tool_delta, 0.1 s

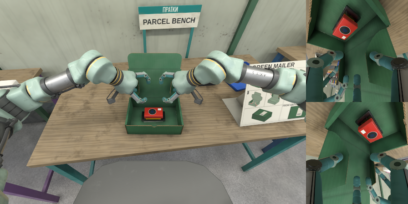R 63 405 431, -49 76 42, -86 -33 -40, 69, tips 0 -44 147, 36 21 147, -37 21 147. L -48 405 430, 49 77 41, -85 32 42, 68, tips 0 41 147, 37 -21 147, -37 -21 146. Base. Head 0 48. Camera 589, 0 75 67, 100 0 0

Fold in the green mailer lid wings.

R499501501499499499501t500502500i501500500m499501500 L499499501501499501499t500497500i501500500m500500500 B500500500
